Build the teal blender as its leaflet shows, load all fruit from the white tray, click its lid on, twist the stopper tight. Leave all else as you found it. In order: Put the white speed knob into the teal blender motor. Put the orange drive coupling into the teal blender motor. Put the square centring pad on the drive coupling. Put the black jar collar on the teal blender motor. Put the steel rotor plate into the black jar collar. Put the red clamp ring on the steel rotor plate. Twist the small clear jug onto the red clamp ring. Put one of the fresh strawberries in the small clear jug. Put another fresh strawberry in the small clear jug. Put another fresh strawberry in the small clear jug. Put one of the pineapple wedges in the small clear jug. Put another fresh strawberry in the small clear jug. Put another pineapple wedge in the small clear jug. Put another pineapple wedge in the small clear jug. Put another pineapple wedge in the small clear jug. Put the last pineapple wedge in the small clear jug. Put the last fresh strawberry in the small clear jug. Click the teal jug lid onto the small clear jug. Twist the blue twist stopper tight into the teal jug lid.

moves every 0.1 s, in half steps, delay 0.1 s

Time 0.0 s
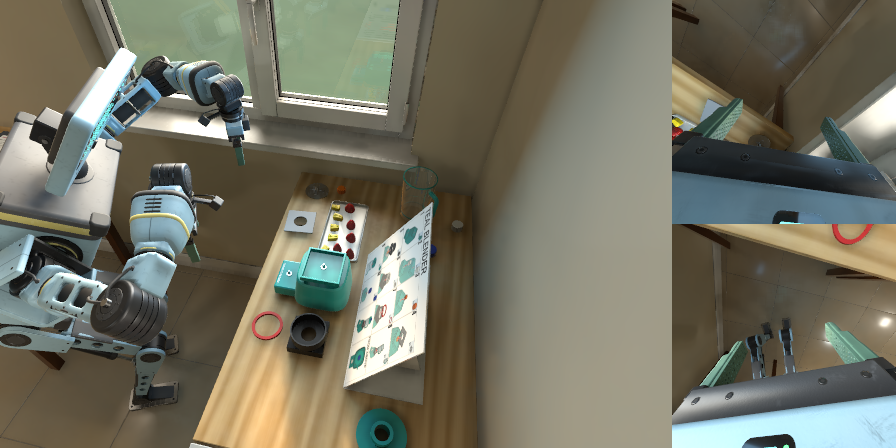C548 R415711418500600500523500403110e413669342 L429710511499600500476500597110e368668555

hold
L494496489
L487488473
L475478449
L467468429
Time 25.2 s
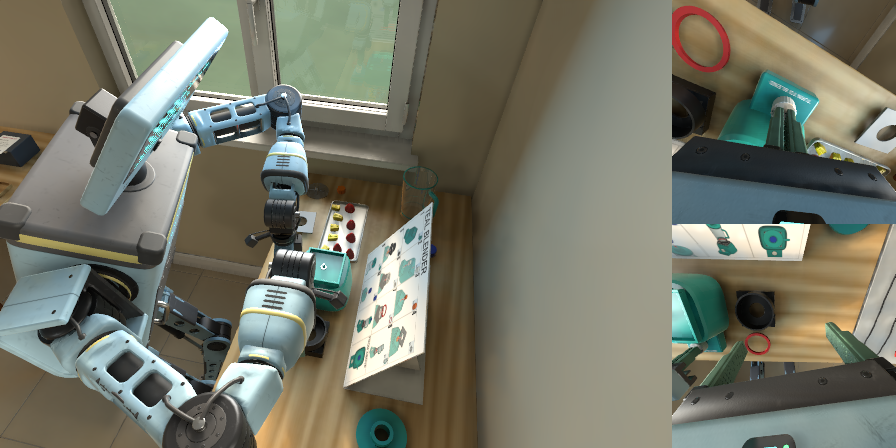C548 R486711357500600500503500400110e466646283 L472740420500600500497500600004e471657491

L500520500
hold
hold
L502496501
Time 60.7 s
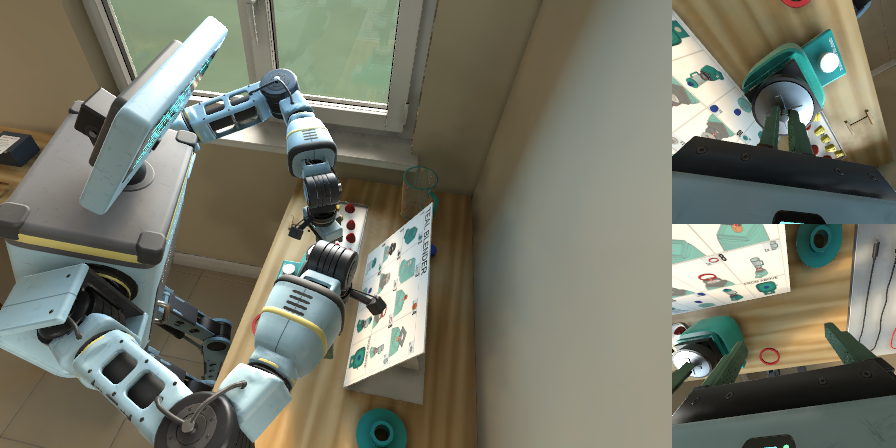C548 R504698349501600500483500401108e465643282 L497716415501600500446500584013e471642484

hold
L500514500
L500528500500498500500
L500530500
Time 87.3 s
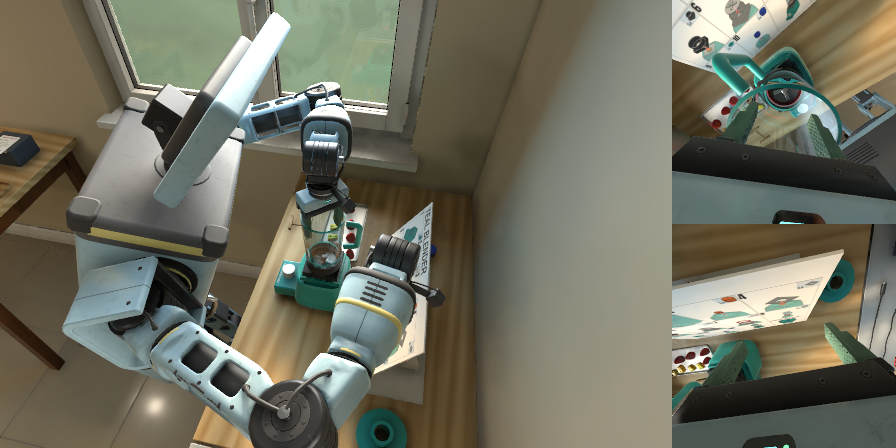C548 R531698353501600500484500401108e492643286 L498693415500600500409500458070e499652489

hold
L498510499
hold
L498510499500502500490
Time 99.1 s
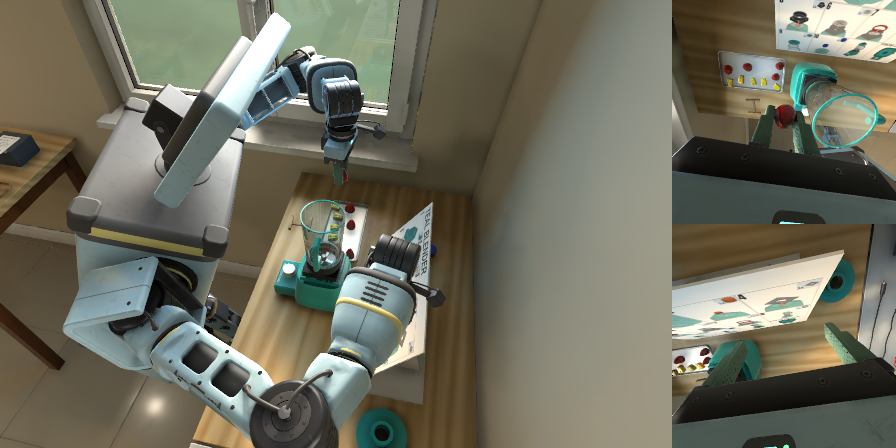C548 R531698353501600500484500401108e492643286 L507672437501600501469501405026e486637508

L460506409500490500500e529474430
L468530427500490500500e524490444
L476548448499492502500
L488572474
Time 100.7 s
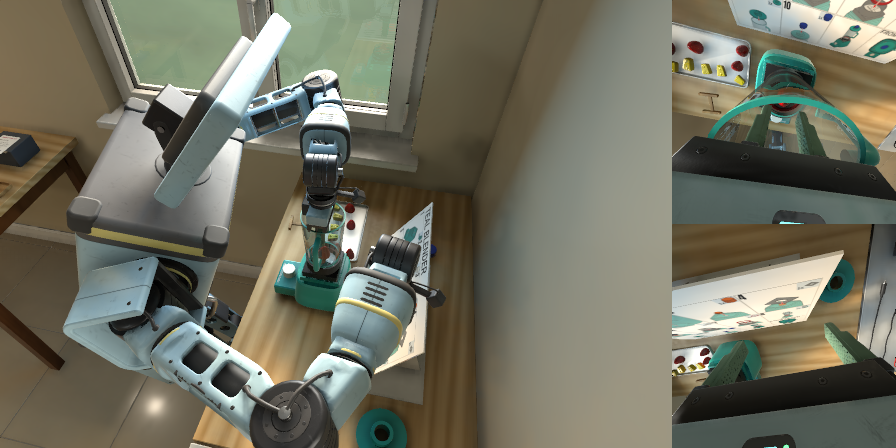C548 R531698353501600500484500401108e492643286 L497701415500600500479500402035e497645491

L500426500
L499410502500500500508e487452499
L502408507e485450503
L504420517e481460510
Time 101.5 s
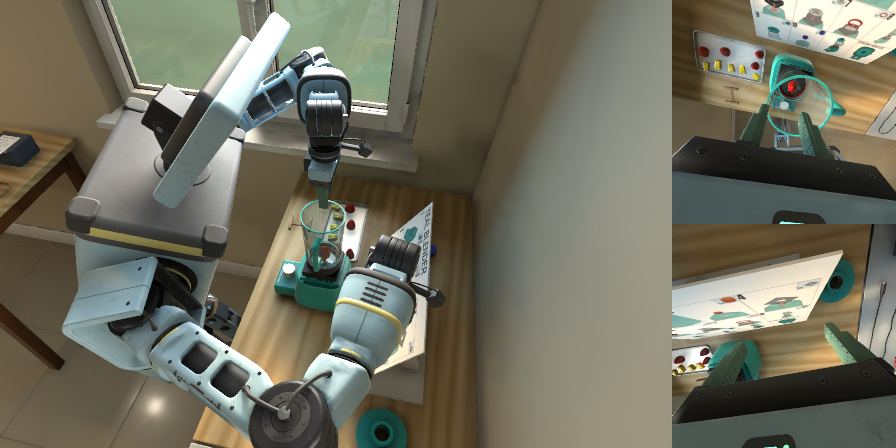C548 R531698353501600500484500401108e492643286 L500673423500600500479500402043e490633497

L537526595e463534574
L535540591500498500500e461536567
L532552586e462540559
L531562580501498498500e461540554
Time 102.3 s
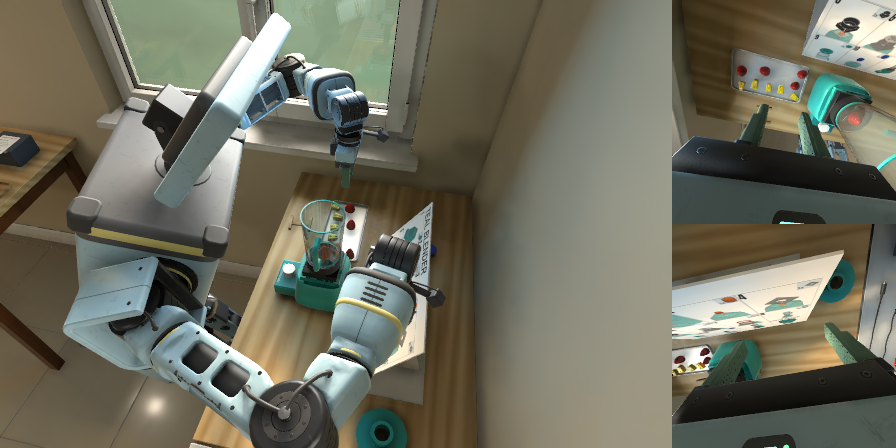C548 R531698353501600500484500401108e492643286 L514693460500600500480500402043e474650524

L519594545500498500500e477536520
L515598537
L512602529501498498500
L509602523
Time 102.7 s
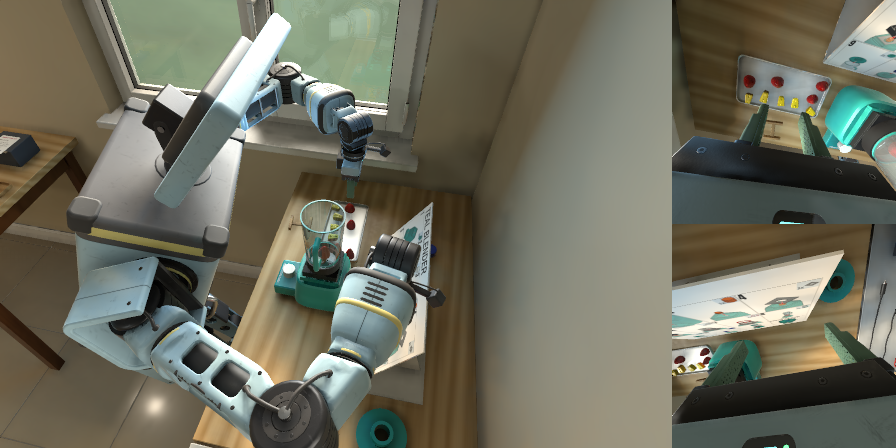C548 R531698353501600500484500401108e492643286 L518714470500600500481500402043e469659529

L507600517
L504596511e500532497
L503576505e504522495
L502550501
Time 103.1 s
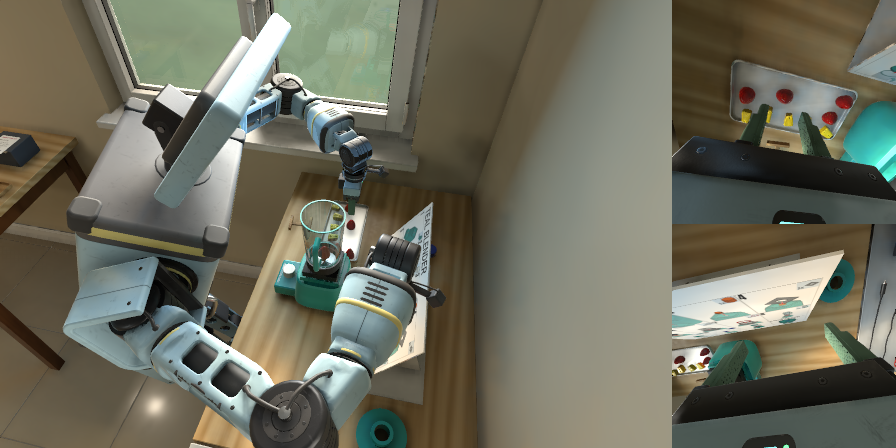C548 R531698353501600500484500401108e492643286 L519736474500600500481500402043e468668529

L500526500
L499508502500498500500
L500500500
hold
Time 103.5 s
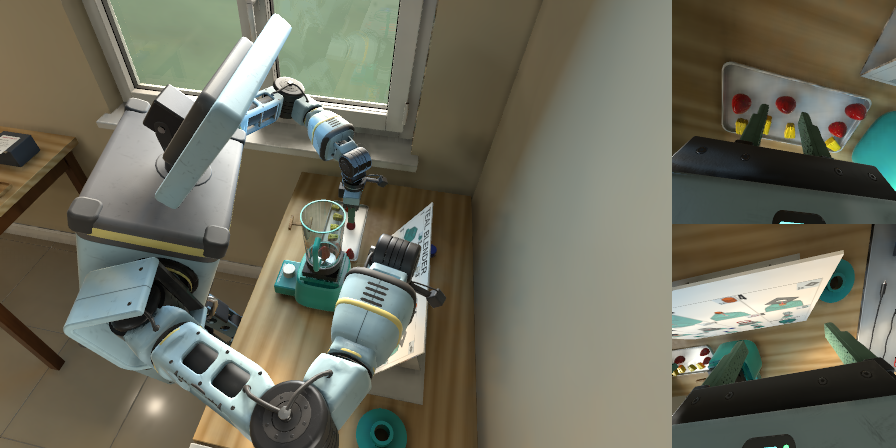C548 R531698353501600500484500401108e492643286 L519743474500600500482500402043e469670529

hold
hold
L497512500500500500496
L494526500
L494540500
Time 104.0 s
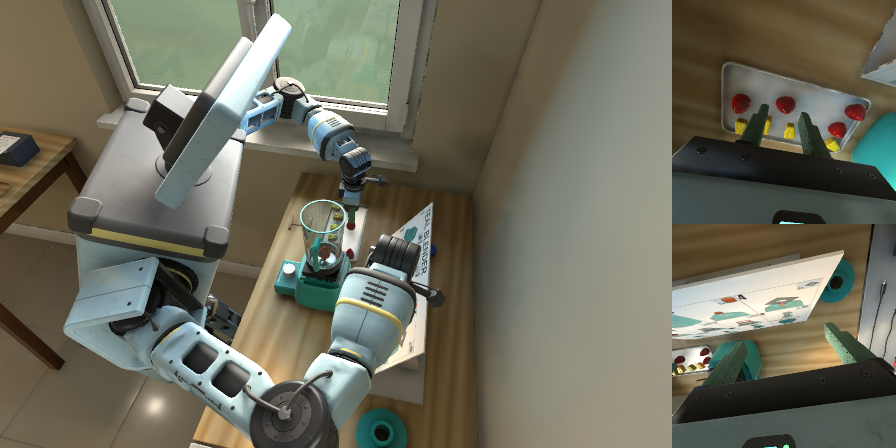C548 R531698353501600500484500401108e492644286 L519744474500600500482500402039e469670529

L497546500
L500540500
L500528500500500500497
L501518498
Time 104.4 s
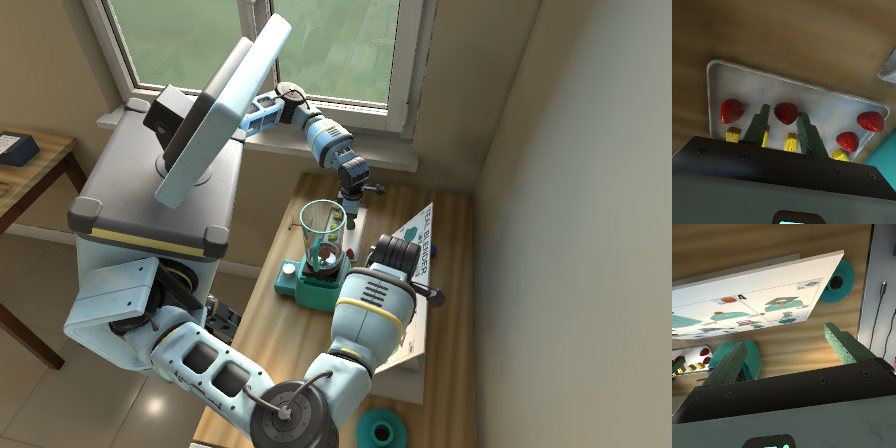C548 R531698353501600500484500401108e492644286 L518753474500600500482500402039e469674528

L500512500500500500497
hold
L499504502500500500497
hold
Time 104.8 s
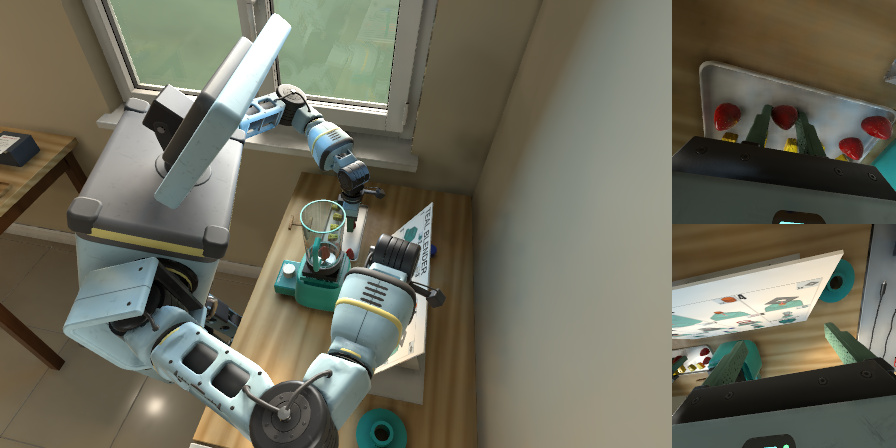C548 R531698353501600500484500401108e492644286 L518755474500600500482500402035e469675527

L500504500500500500497
L500500500
L499480502500500500497
L499454502
L500424497
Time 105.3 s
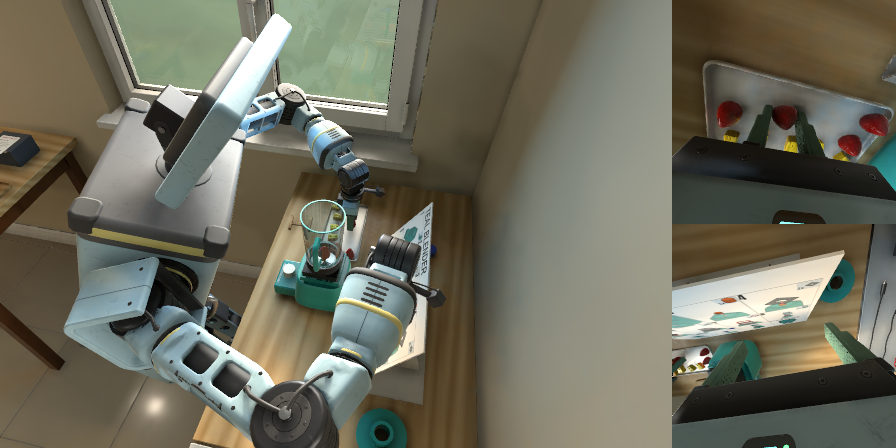C548 R531698353501600500484500401108e492644286 L518752474500600500482500402033e469675527

L497402495e496458507
L495394490e498454506
L495392485e503456503
L491396479e507460498
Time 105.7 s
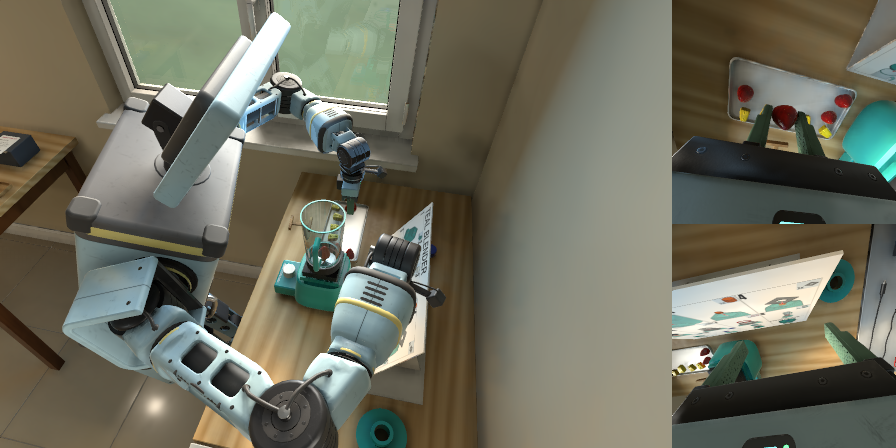C548 R531698353501600500484500401108e492643286 L518731472501600500482500402033e468667530

L490394472
L489394464
L484402457
L481404452
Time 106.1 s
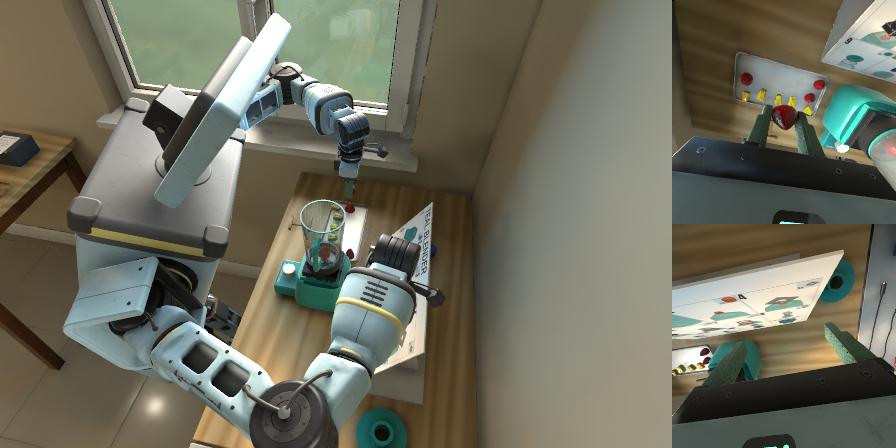C548 R531698353501600500484500401108e492643286 L515708466501600500482500402033e470658528

L479408445e530450468
L477414438
L475420431
L472428425
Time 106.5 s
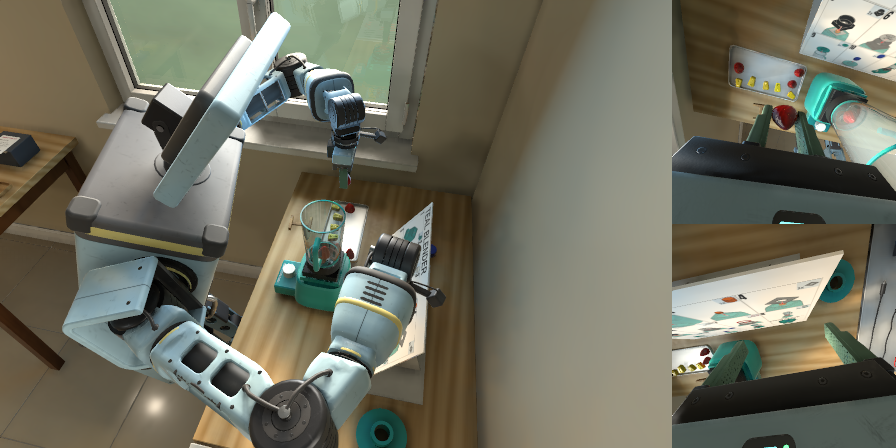C548 R531698353501600500484500401108e492643286 L511688453501600501482501402033e476648522

L472432420
L468442414e538448435
L465454409e533450428
L465468406e532458427
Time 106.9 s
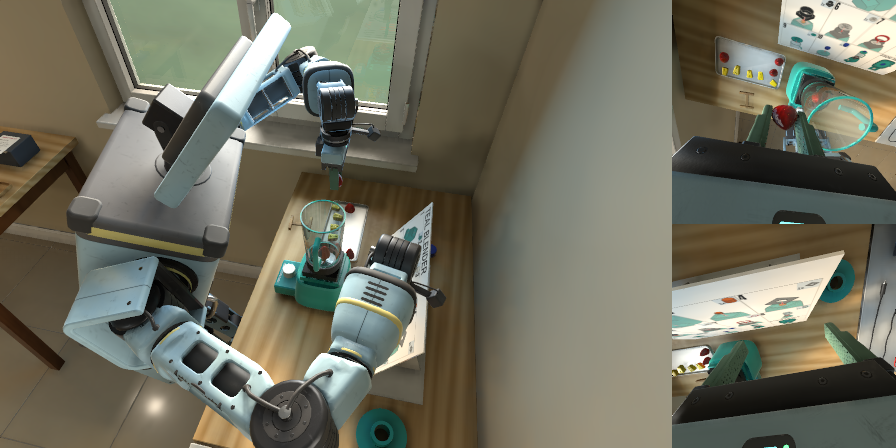C548 R531698353501600500484500401108e492643286 L505675438500600501482501402033e485638509

L468486409
L474512427
L482534450
L491566474
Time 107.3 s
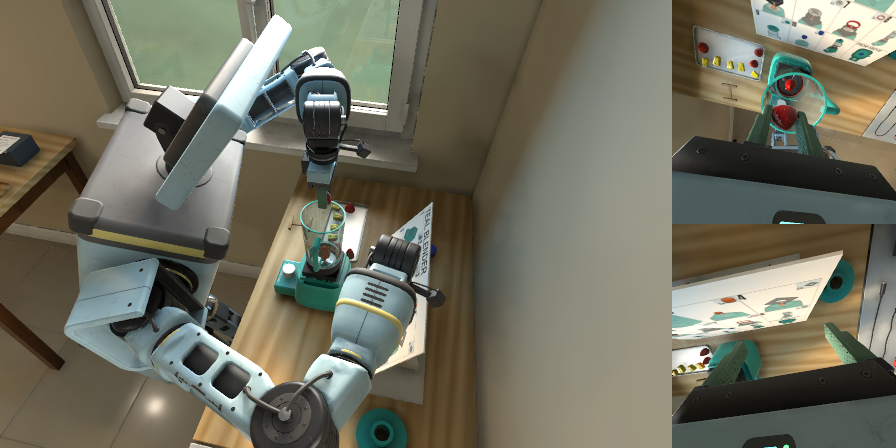C548 R531698353501600500484500401108e492644286 L498673417500600501482501402033e492631493

L498588490e514540499
L500596497e513546503
L500592500e512548505
L500574500e509540505
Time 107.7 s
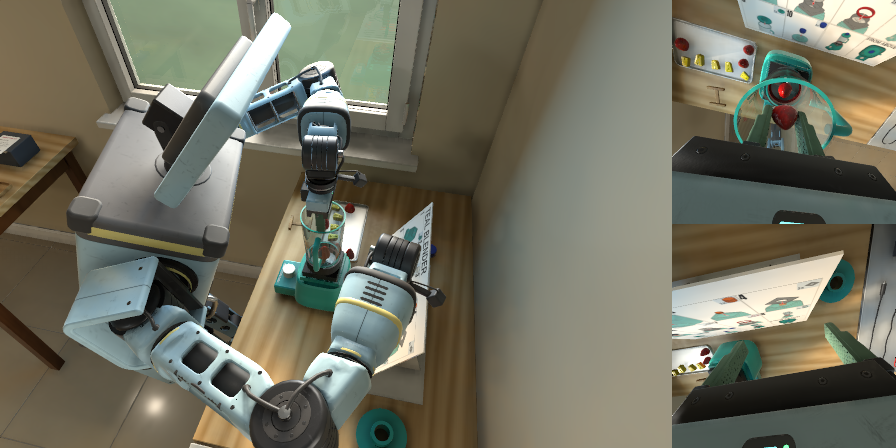C548 R531698353501600500484500401108e492643286 L497689415500600501482501402033e496639491

L500548500498500499510e505526504
L500522500e502512501
L500506500e500502500
hold
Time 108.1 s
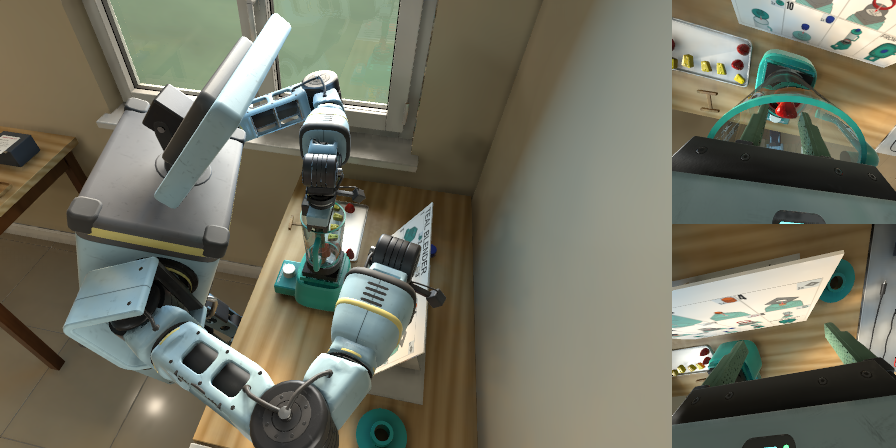C548 R531698353501600500484500401108e492643286 L497701415501600500482500402043e497645491

hold
hold
hold
hold
L500478500
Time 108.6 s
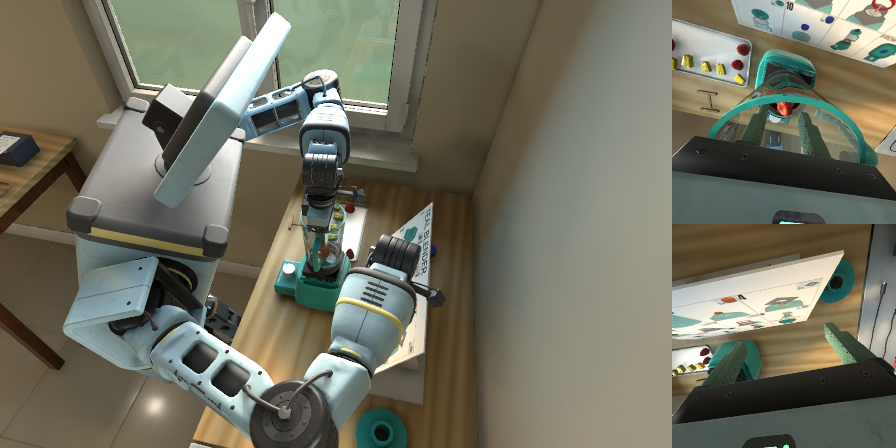C548 R531698353501600500484500401108e492643286 L497701415501600500482500402043e497645491

L500452500
L500424500
L499408502
L501410508502498501500e485450503
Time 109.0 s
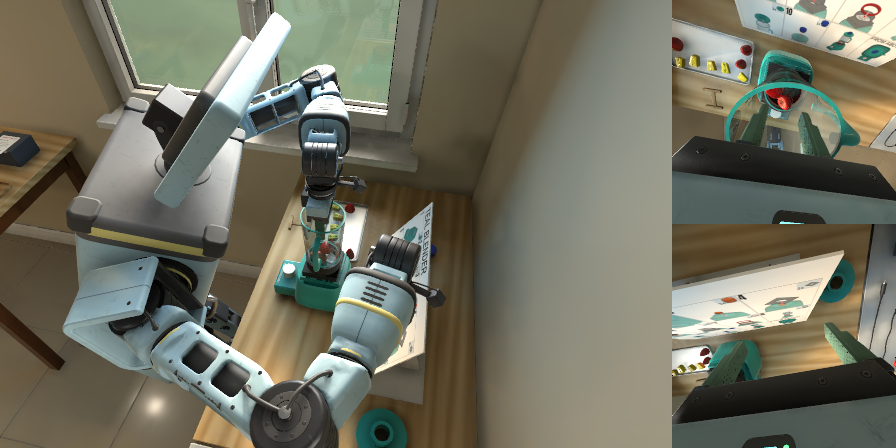C548 R531698353501600500484500401108e492643286 L497691415501600500482500402043e496640491

L504424520502496501500e482460511
L512444545500492500500e475480534
L519464567500490500500e469494560
L525486588500490503500e464512575
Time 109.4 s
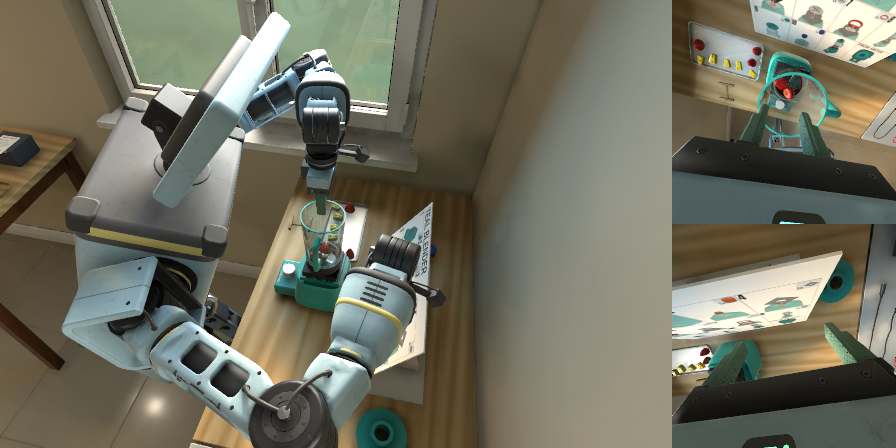C548 R531698353501600500484500401108e492643286 L499674420501600500485501401043e492632495

L528496599500488500500e459520578
L527514603500486500500e455530580
L527528600500486500500e451534574
L528536599501488498500
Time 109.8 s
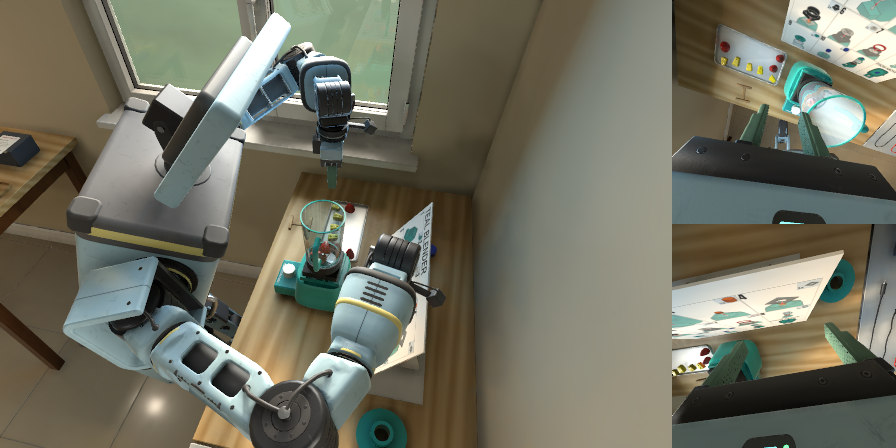C548 R531698353501600500484500401108e492643286 L504674440500600500494500400043e483637512

L527542595503488500500
L525548590502486501500
L525558588500486500500
L523566583501488498500e451534542
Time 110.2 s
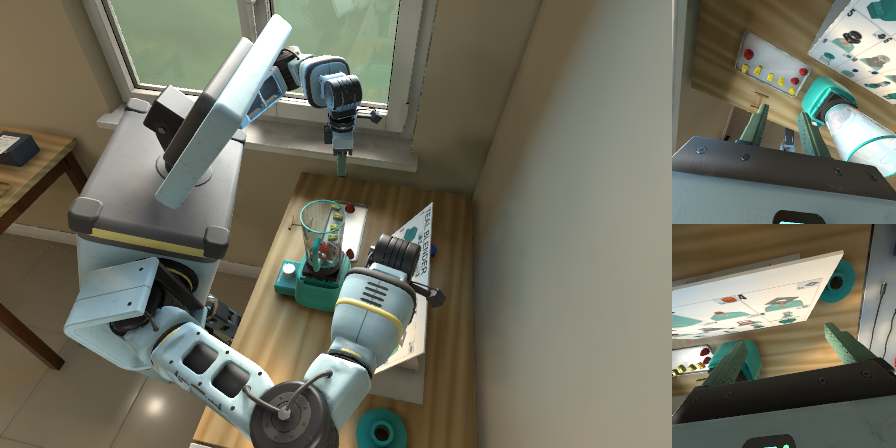C548 R531698353501600500484500401108e492644286 L510683461499600500504500400043e472646525

L521572579501488498500
L519578570500486500500
L517586563500486500500
L517590554501488498500
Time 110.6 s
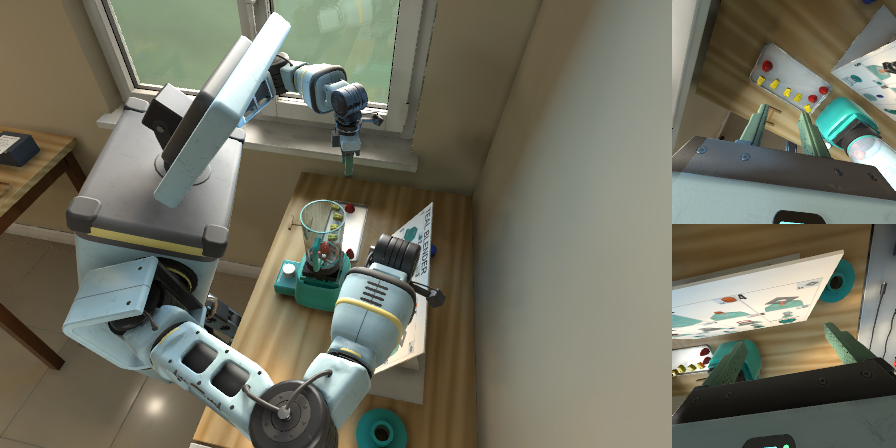C548 R531698353501600500484500401108e492643286 L514699479499600500514500401043e462654533

L515596547501488498500
L513598537500488500500e484526510
L508600531500486500500e490524505
L506600521501486498500e496528502
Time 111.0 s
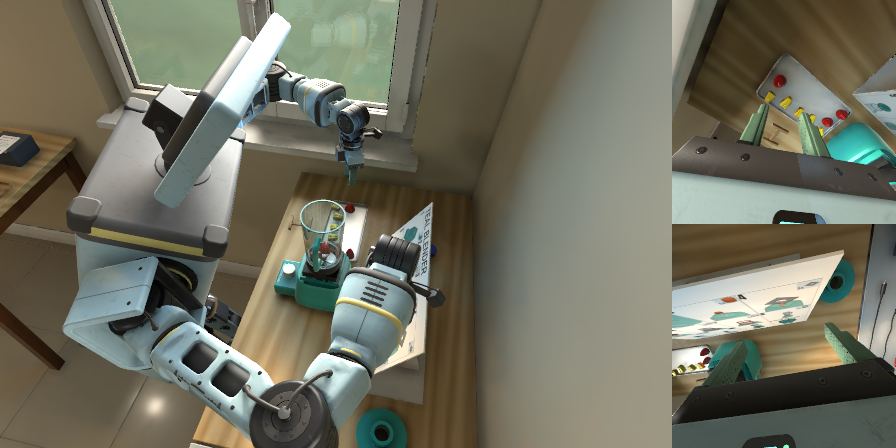C548 R531698353501600500484500401108e492643286 L517720489499600500524500403043e457661536

L504596514501488498500e503528497
L502576507500492500500
L502550501498494499500
L500526500
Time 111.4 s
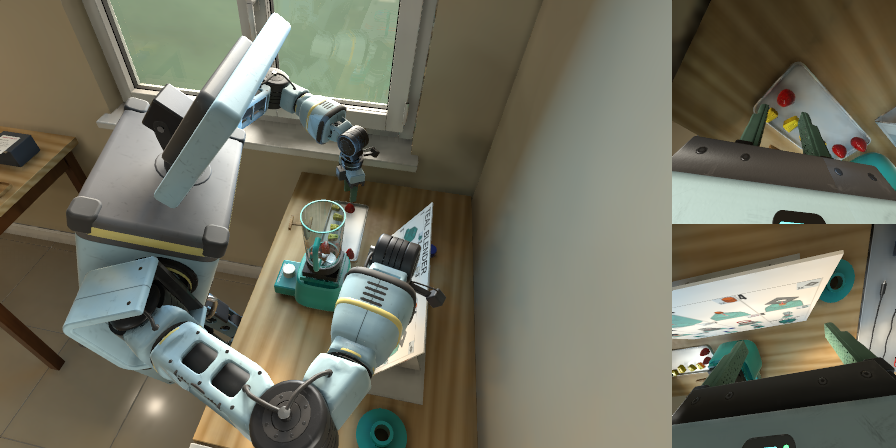C548 R531698353501600500484500401108e492643286 L518740493499600500532501405043e457667535

hold
hold
hold
hold
L500512497500500500497
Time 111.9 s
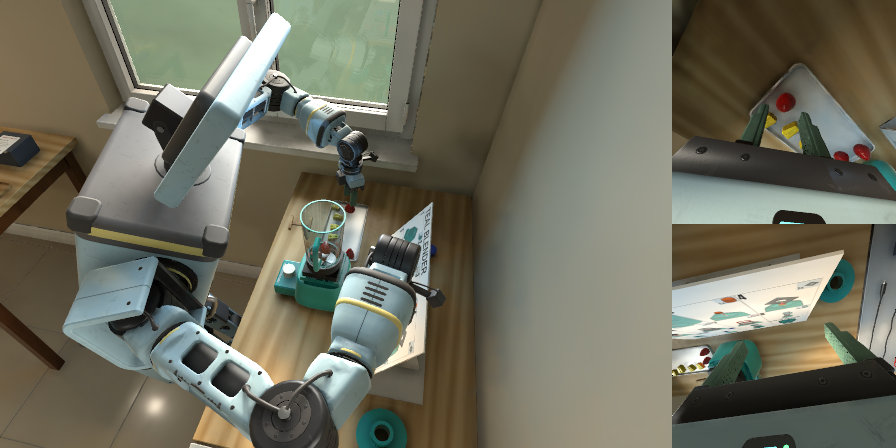C548 R531698353501600500484500401108e492643286 L518743493500600500533500406043e457668535

L498524496
L498538496
L500544497
L498538499
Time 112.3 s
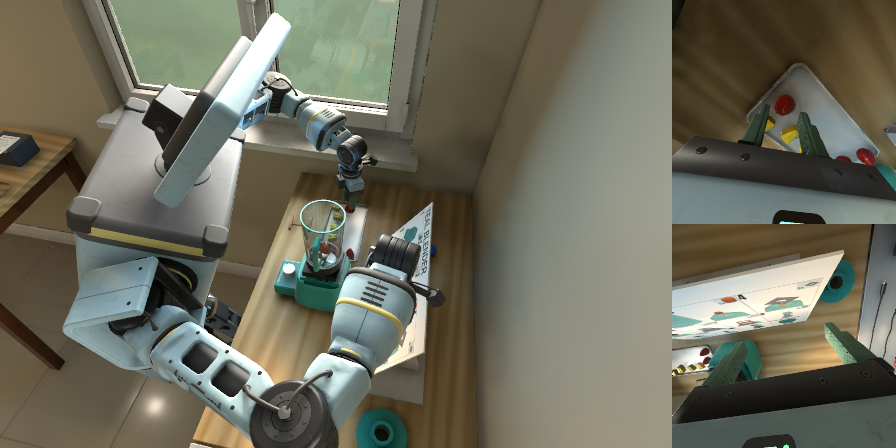C548 R531698353501600500484500401108e492643286 L517748492500600500533500406040e458670535

L500526500501500498497
L500516500
L500512500500500500497
hold
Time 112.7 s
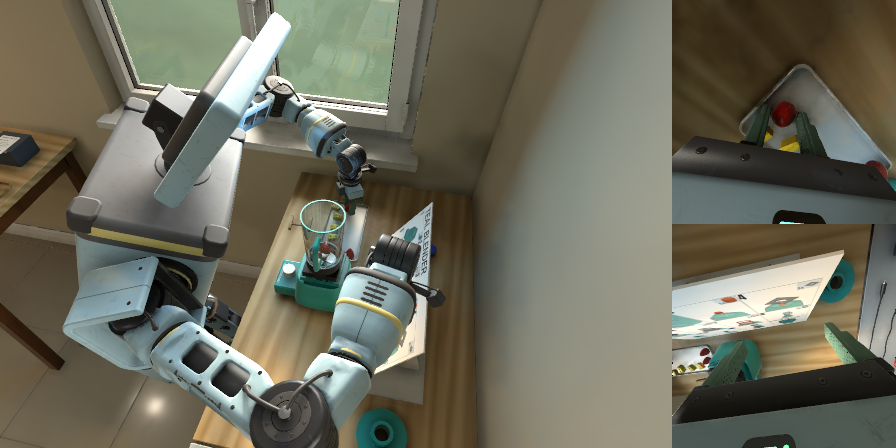C548 R531698353501600500484500401108e492643286 L517754492500600500533500406037e459672534

L500502500500500500497
hold
L500500500500500500497
hold
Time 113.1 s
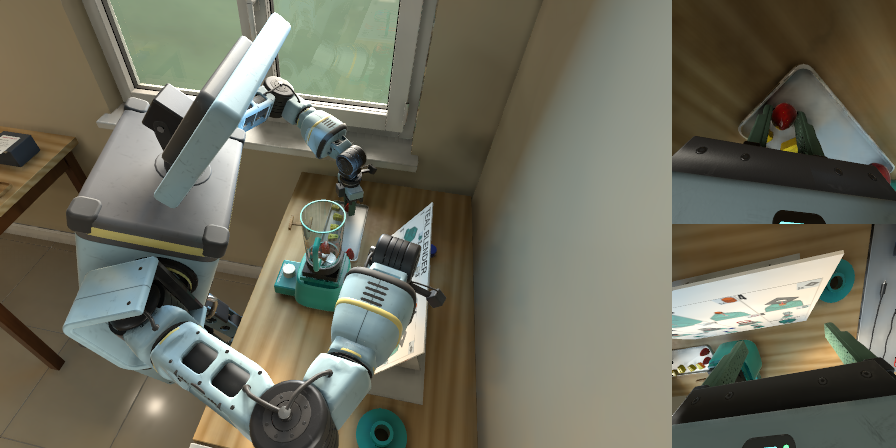C548 R531698353501600500484500401108e492643286 L517755492500600500534500406032e459673534

L498498499500502500497
hold
L500500500500500500497
hold
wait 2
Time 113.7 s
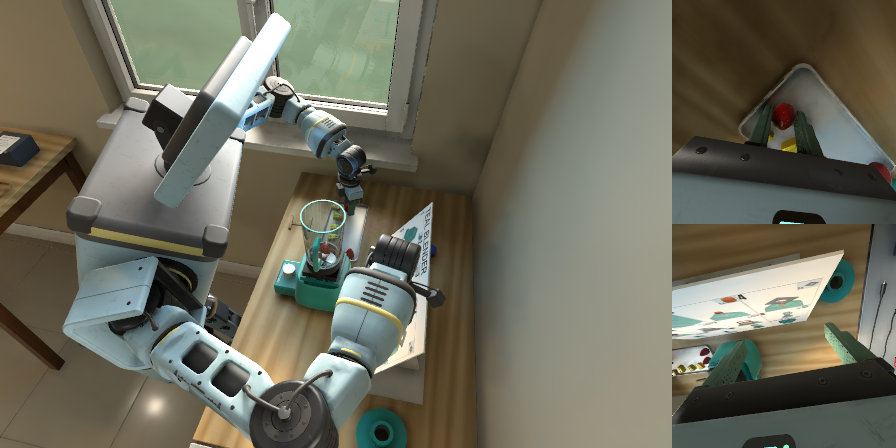C548 R531698353501600500484500401108e492643286 L517755492500600500533500406030e459673534

L500476500
L501450498
L500422497e492468509
L497404495e488464511
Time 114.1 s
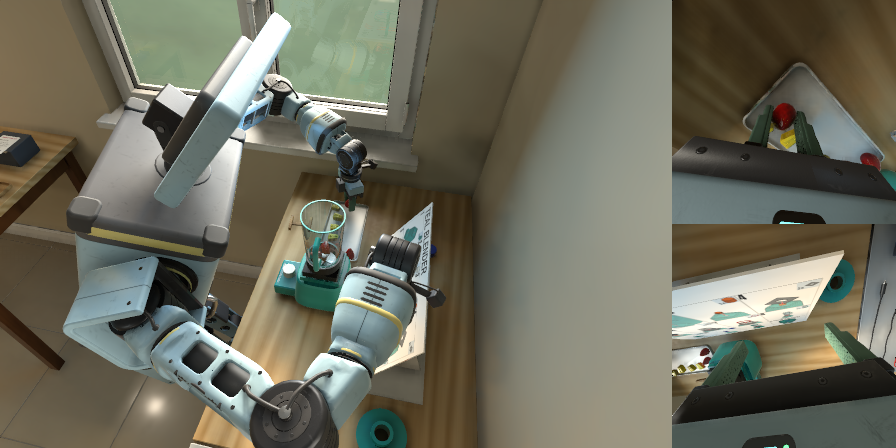C548 R531698353501600500484500401108e492643286 L517748492500600500533500406030e459671534

L495394488e492464506
L494392479
L492396472
L490398465
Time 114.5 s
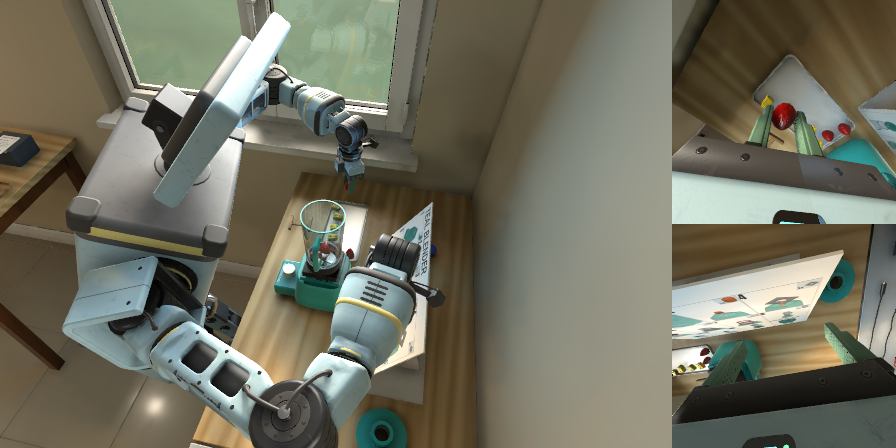C548 R531698353501600500484500401108e492643286 L517727489501600500533500406030e457663536

L488400455
L486406449e526464485
L485412442e533464481
L483414435499500502500e537464476
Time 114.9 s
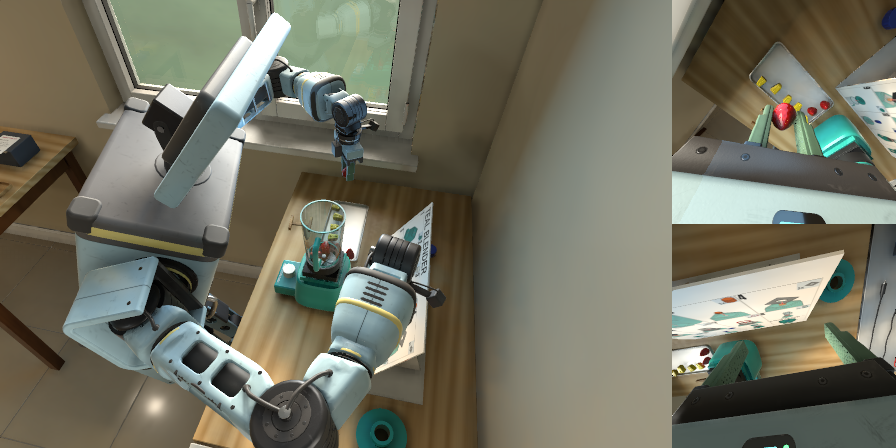C548 R531698353501600500484500401108e492643286 L514706480500600500533500406030e461656534

L481420428e540458469
L479422424
L477432419
L477440414
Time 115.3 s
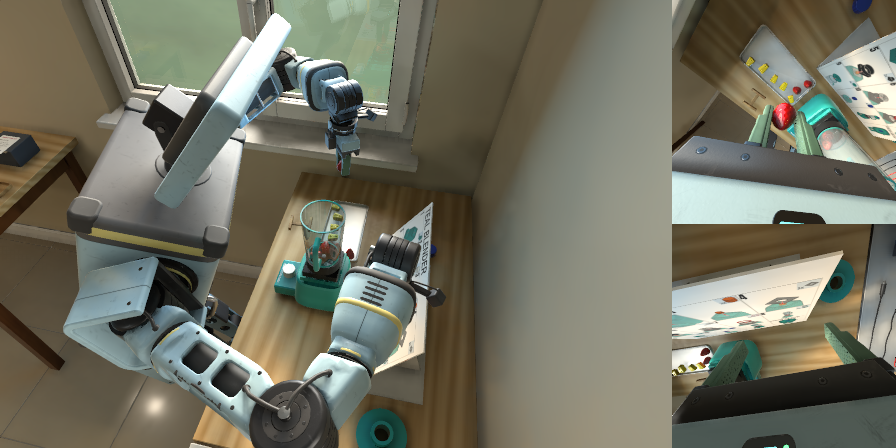C548 R531698353501600500484500401108e492643286 L509685462500600500533500406030e469647527

L476446408
L473452405e549456437
L473460403e543454429
L473468400e541458425
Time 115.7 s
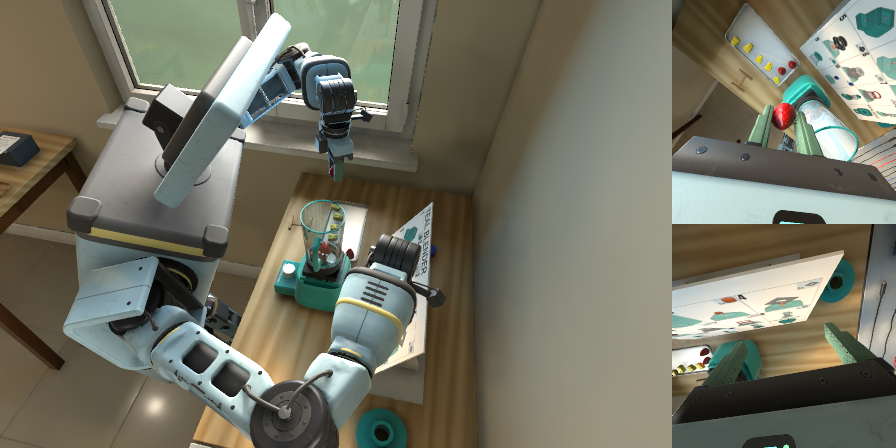C548 R531698353501600500484500401108e492643286 L504674442500600500533500406030e481638515

L472484399e541466419
L473500403e538478419
L479514421e528486434
L486540446e524508454
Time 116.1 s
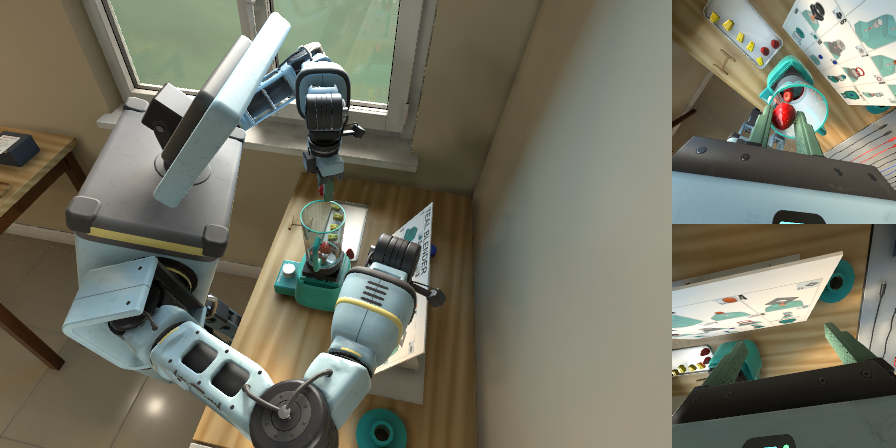C548 R531697353501600500484500401108e492643286 L499671423500600501533501406030e490630497

L494564471e520526480
L499582489e517536496
L498596499e515548505
L500592500e514550502
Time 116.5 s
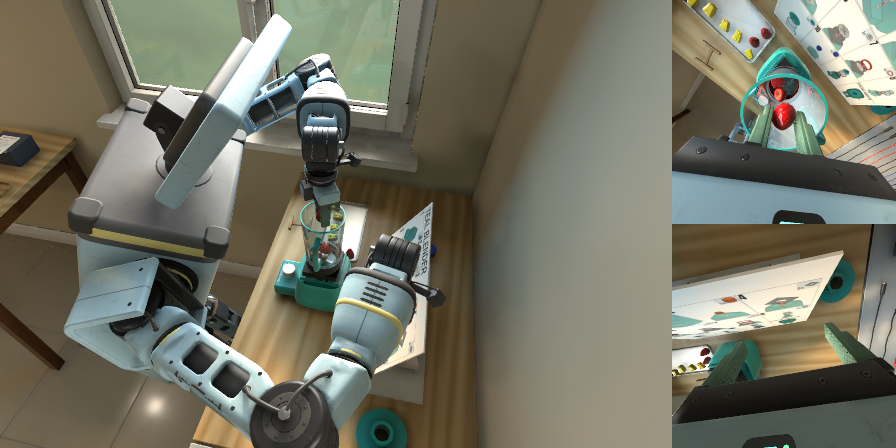C548 R531698353501600500484500401108e492644286 L497687415500600501533501406030e494634491

L500570500e510540501
L500548500498500499509e504522501
L499528502
hold
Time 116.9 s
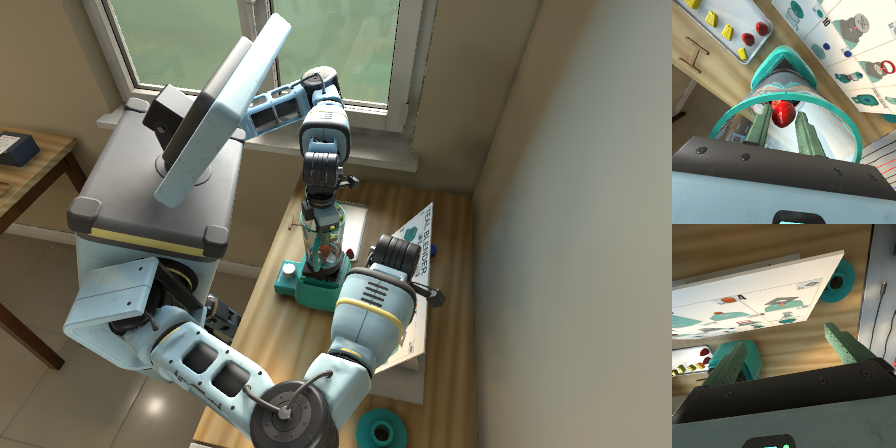C548 R531698353501600500484500401108e492644286 L497700415500600500533500406034e497643491

hold
hold
hold
hold
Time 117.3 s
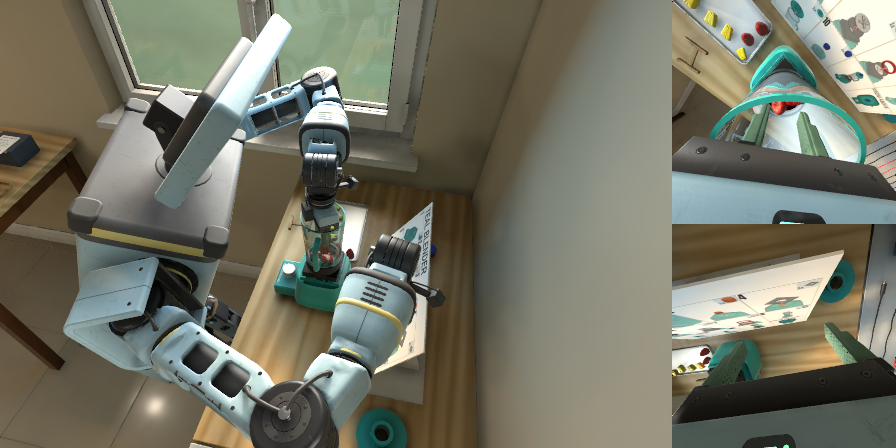C548 R531698353501600500484500401108e492644286 L497701415500600500533500406039e497643491

L500478500
L500452500
L500426500
L500410500
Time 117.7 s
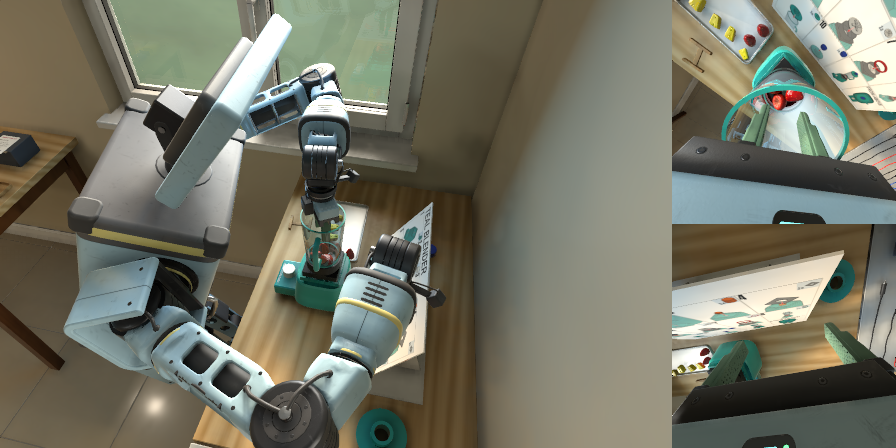C548 R531698353501600500484500401108e492644286 L497694415500600500533500406039e496641491

L499414507e485456503
Re500496503 L500426518502504501500e481462513
L505444544502514501500e477480533
L506462569500524500500e470502562
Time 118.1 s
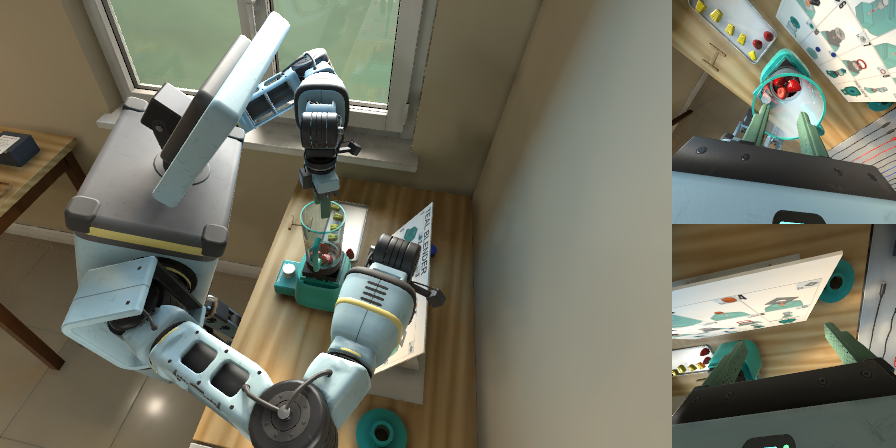C548 R531698353501600500484500401108e492643286 L497676418500600500530500405039e492632492

L505484589500528500500e467522575
L501508596500532500500e459532584
L501542591502534501500
L501564581502534501500
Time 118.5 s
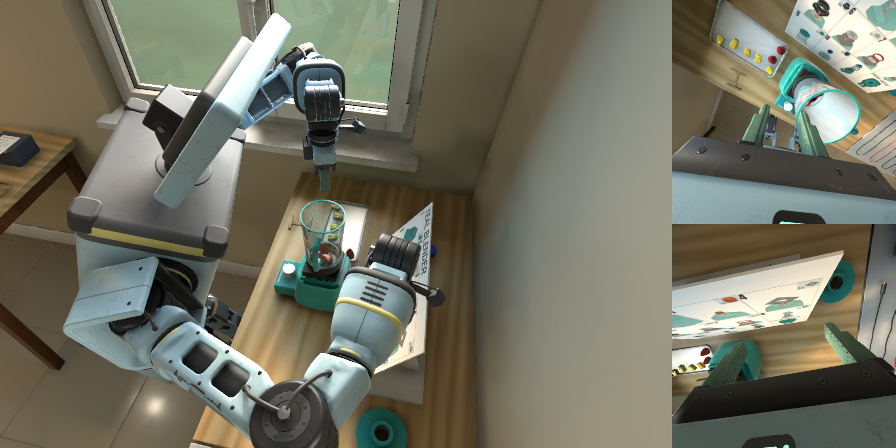C548 R531698353501600500484500401108e492643286 L498675437500600499508499400039e485635508

L503578561501534498500
L499594544501534498500e472556542
L498602527502534501500e481552528
L500604516500534500500
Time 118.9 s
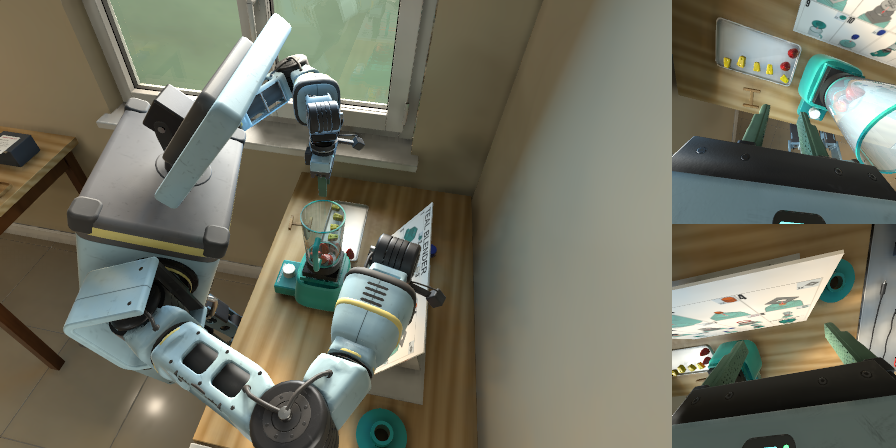C548 R531698353501600500484500401108e492644286 L498693449500600500482500402039e477649521

L500608506500534500500
L501604498500534500500
L501606493501534498500
L501606490501534498500e507546492
